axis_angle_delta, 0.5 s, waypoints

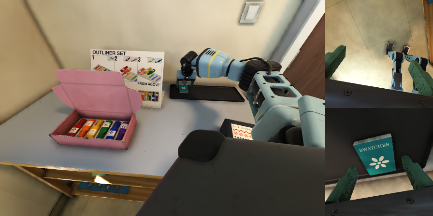R 511 -711 42, 21 -33 -92, 82 58 -2, 78. L 364 339 185, 0 0 -100, 0 -100 0, 110. Base. Head -52 40. Camera 188 -67 436, 48 -60 -64, -78 -62 0

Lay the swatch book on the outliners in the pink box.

right position: 0.3 -0.5 -2.2; rotation: -0.29 -0.79 0.54 0.2
left position: -0.1 0.0 0.0
base: 0.0 0.0 0.0
head: 0.1 0.0
